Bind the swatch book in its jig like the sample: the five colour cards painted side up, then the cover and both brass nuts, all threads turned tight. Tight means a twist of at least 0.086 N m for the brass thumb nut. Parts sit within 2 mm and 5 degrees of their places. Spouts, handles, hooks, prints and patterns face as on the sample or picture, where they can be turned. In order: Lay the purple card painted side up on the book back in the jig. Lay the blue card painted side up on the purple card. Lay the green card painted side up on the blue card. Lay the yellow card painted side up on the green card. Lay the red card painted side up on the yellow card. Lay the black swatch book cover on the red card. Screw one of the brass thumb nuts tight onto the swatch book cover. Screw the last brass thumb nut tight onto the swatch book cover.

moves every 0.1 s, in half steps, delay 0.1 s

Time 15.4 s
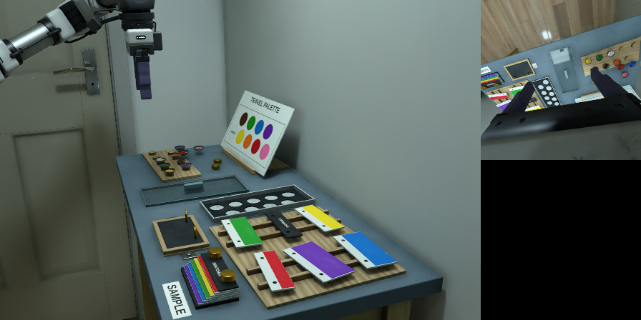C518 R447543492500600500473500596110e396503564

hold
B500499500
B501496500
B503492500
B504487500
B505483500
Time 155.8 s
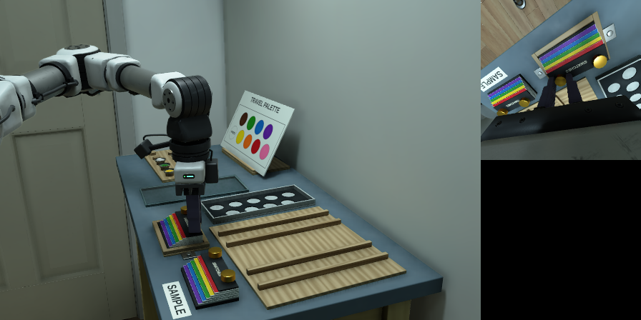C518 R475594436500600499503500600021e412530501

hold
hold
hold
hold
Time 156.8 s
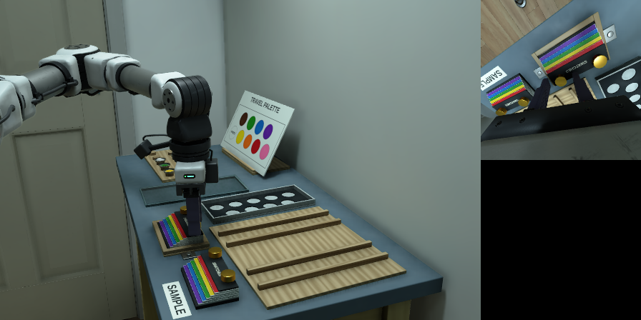C518 R475594436500600500497500600045e412529501

R500494500
R500482500
R498462500
R498440500
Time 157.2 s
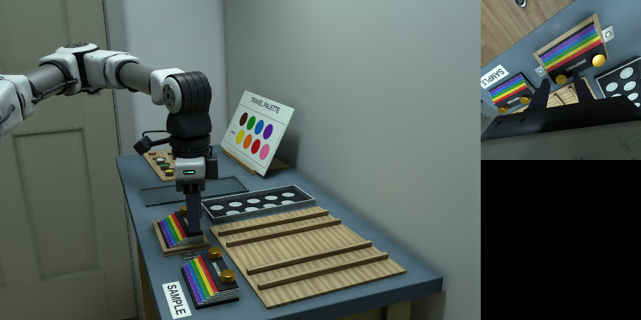C518 R475590436500600500497500600045e412527501

R500426498
R500426500
R500436500
R500456500
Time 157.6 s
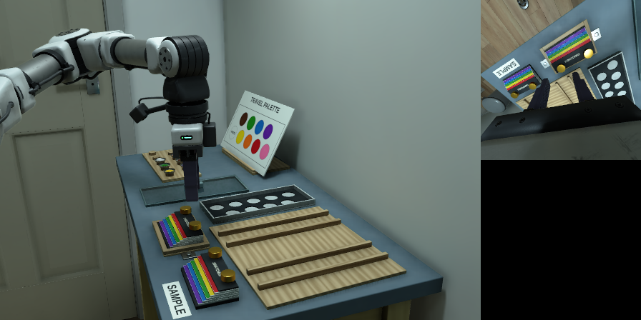C518 R475575436501600500497500600045e411520500

R500476500
R500490500
hold
hold
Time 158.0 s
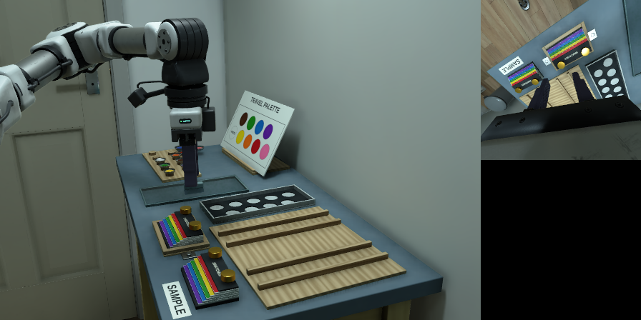C518 R475571436500600500497500600045e411518500

hold
hold
hold
hold
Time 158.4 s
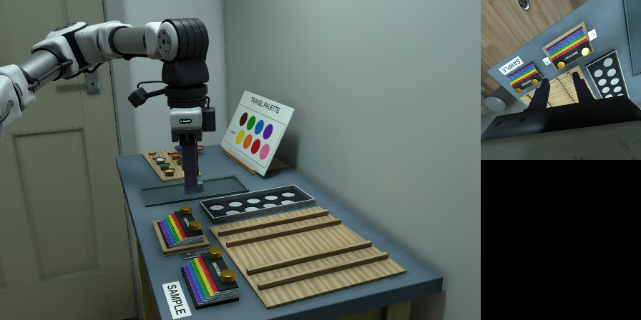C518 R475571436500600500497500600045e411518500

hold
hold
hold
hold
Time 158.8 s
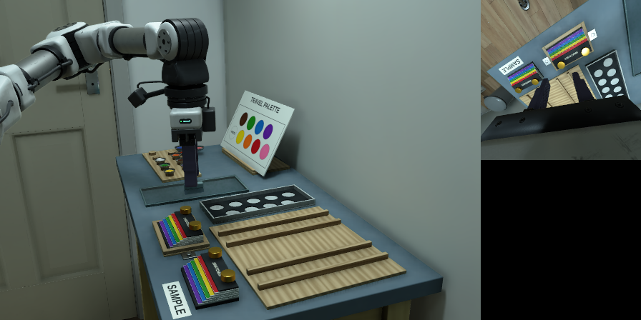C518 R475571436500600500497500600045e411518500

done
